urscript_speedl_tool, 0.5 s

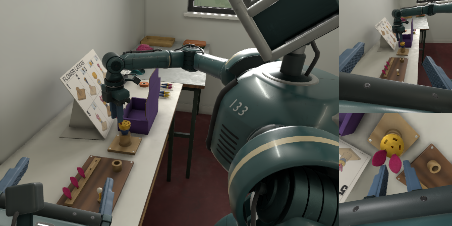R -172 488 856, 2 100 1, 70 0 -71, 29. L -136 268 288, -9 7 99, 94 33 6, 110. Base. Camera 632, 2 47 88, 100 -5 0

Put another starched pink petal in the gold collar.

speedl(in_tool([-0.106, 0.035, -0.083, 0.00, 0.03, 0.50]), a=5) # right
rq_move(180) # right
speedl(in_tool([0.000, 0.000, 0.000, 0.00, 0.00, 0.00]), a=5) # left
rq_move(0) # left
set_base([0.000, 0.000, 0.000])
